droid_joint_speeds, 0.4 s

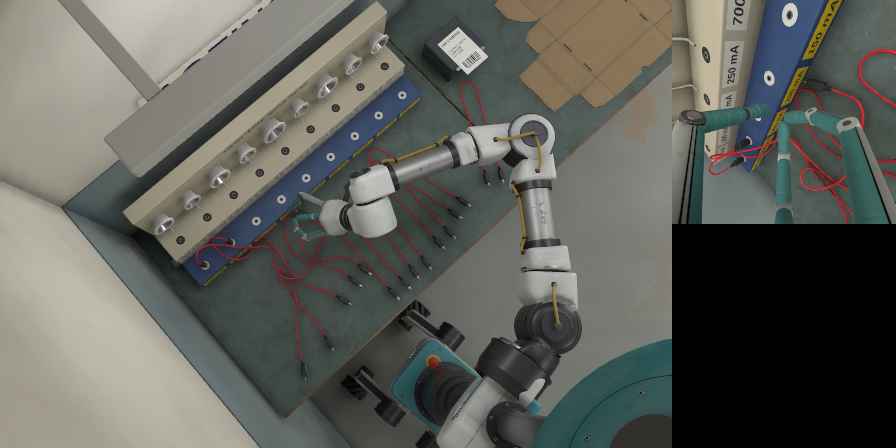R joints 98 52 -88 114 -116 59 79, 640 -79 84, 57 29 -77, -82 26 -51, 14, tips 0 -27 199, 6 3 200, -6 3 200. Torso joints 231. Base. Camera 381 68 1525, 12 -13 -98, -76 -64 0

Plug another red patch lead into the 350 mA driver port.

[0.00, 0.03, 0.04, 0.07, 0.06, 0.21, 1.08, 0.92, 0.000, 0.000, 0.000, 0.000, 0.000, 0.000, 0.000, 0.000, 0.000, 0.002, 0.000, 0.000, 0.000]
